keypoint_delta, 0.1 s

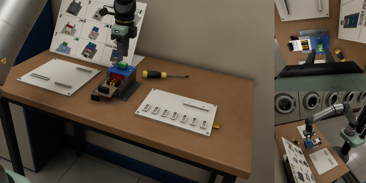R -26 389 889, 0 100 0, 38 0 93, 33. Camera 513, 4 52 85, 100 -7 0

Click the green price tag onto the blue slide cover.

R495452488499500499499500499
